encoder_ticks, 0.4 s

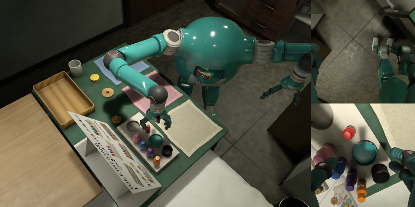R joints 106 77 -59 105 -81 99 127, 511 -248 129, 1 0 -100, -29 96 0, 81, tips 0 -50 145, 12 49 147, -12 49 147. L joints 142 108 -80 133 -57 102 -32, 331 301 223, 0 0 -100, 0 -100 0, 126, tips 0 75 145, 12 -74 147, -12 -74 147. Torso joints 355. Base. Camera 1049 -225 1057, -58 -3 -81, -13 99 5
3256,2921,1373,3238,1121,3173,3497,81,0,-50,145,12,49,147,-12,49,147,3662,3277,1137,3559,1400,3204,1688,126,0,75,145,12,-74,147,-12,-74,147,355,0,0,2048

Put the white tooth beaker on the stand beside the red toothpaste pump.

3184,3110,1418,3343,1181,3145,3325,82,0,-51,145,12,49,147,-12,49,147,3663,3276,1138,3559,1400,3205,1689,126,0,75,145,12,-74,147,-12,-74,147,355,0,0,2048
